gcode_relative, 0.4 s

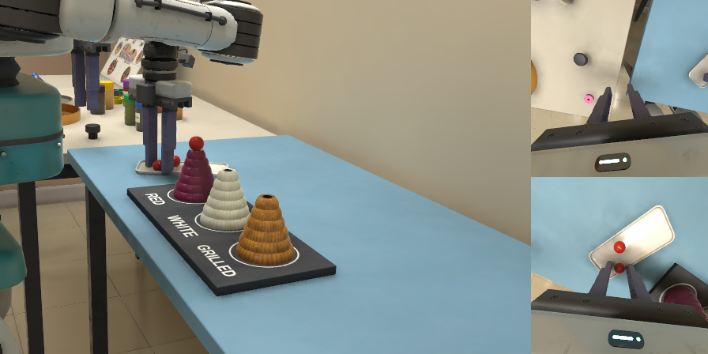R 387 117 22, 0 0 -100, 26 -96 0, 36. L 348 401 93, 0 0 -100, 22 -98 0, 37. Camera -146 -954 361, 57 77 -29, 81 -58 5

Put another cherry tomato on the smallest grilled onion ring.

T1 G91 G1 X0.5 Y-0.1 Z-0.1 A0.0 B-0.1 C0.0 S28.6
